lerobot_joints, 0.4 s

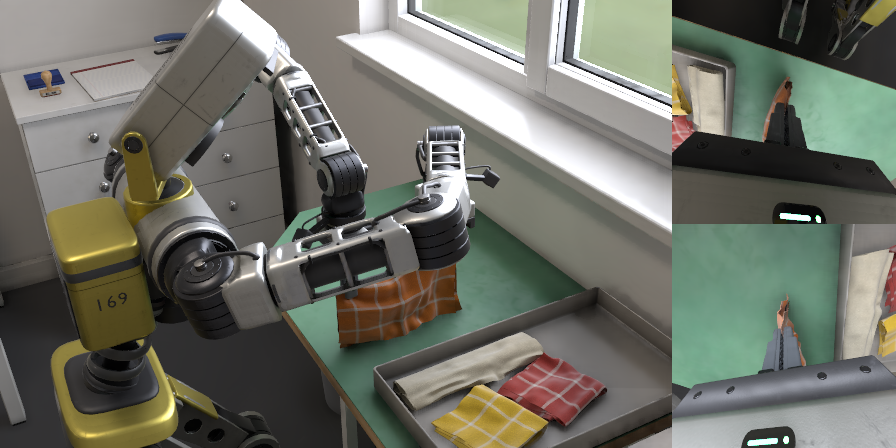R joints 104 23 -100 83 -77 88 56, 492 -90 122, 1 -2 -100, 5 -100 3, 2. L joints 130 -8 -113 100 130 -60 91, 301 -99 122, 0 -3 -100, -5 100 -3, 3. Torso joints 300. Base. Camera -151 -1078 875, 35 79 -50, 90 -43 -5
{"right_j1.pos": 104.5, "right_j2.pos": 22.9, "right_j3.pos": -100.4, "right_j4.pos": 83.1, "right_j5.pos": -77.3, "right_j6.pos": 88.1, "right_j7.pos": 55.6, "right_grip.pos": 2, "left_j1.pos": 130.4, "left_j2.pos": -7.6, "left_j3.pos": -112.8, "left_j4.pos": 100.0, "left_j5.pos": 130.1, "left_j6.pos": -59.9, "left_j7.pos": 91.4, "left_grip.pos": 3, "t1.pos": 299.9, "forward.pos": 0.0, "left.pos": 0.0, "turn_left.pos": 0.0}

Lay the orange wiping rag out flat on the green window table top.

{"right_j1.pos": 103.7, "right_j2.pos": 15.3, "right_j3.pos": -101.9, "right_j4.pos": 79.7, "right_j5.pos": -79.2, "right_j6.pos": 88.6, "right_j7.pos": 59.4, "right_grip.pos": 0, "left_j1.pos": 130.3, "left_j2.pos": 0.0, "left_j3.pos": -115.6, "left_j4.pos": 110.1, "left_j5.pos": 125.4, "left_j6.pos": -52.5, "left_j7.pos": 93.1, "left_grip.pos": 5, "t1.pos": 299.9, "forward.pos": 0.0, "left.pos": 0.0, "turn_left.pos": 0.0}
